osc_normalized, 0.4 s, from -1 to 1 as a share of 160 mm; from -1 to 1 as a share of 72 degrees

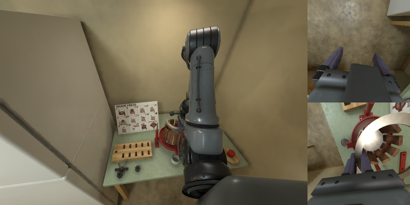R 18 -579 1024, 11 3 -99, 16 -99 -1, 19. L 351 160 851, 0 0 -100, 0 -100 0, 94. Base. Head -85 37. Camera 167 -86 1624, 6 -80 -60, -100 -8 0

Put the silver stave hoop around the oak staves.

[0.042, 0.028, -0.178, -0.005, -0.004, 0.020, 0.68, 0.000, 0.000, 0.000, 0.000, 0.000, 0.000, -1.00, 0.000, 0.000, 0.000, 0.000, 0.000]
